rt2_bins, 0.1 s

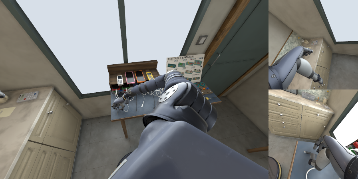R 440 -280 30, -13 32 -94, 89 46 4, 8, tips 17 31 106, 18 63 108, 7 44 74, -10 40 66, -22 39 60. L 607 60 520, 0 0 -100, -100 0 0, 96, tips 15 12 123, 21 -106 124, 4 -106 125, -13 -107 122, -28 -104 102. Base. Head -53 50. Camera 97 -62 757, 39 -51 -76, -79 -61 0

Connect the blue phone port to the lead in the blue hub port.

0 128 129 125 128 127 137 233 128 128 128 128 128 128 128 128 128 128 128 128 128 128 128 128 128 128 128 128 128 0 128 128 128 128 128 128 128 128 128 128 128 128 128 128 128 128 128 128 128 128
